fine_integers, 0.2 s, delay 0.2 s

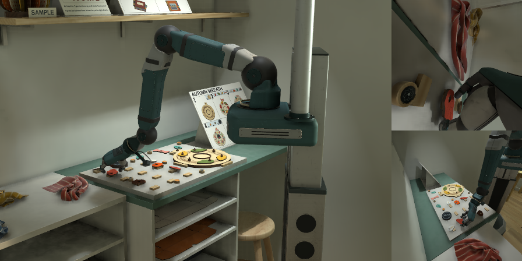R 613 -199 39, 27 -61 -74, 91 40 0, 31, tips 15 15 125, 15 78 125, 6 43 74. Base. Camera 65 1711 676, 11 -96 -24, -99 -12 0
61319,-19867,3922,13519,20777,-5222,3107,1512,1490,12458,1503,7845,12514,601,4348,7411,0,0,0

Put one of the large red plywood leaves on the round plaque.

61292,-19771,3297,13514,20754,-5233,3384,1511,1305,12458,1504,8087,12508,634,4334,7381,-1,0,1
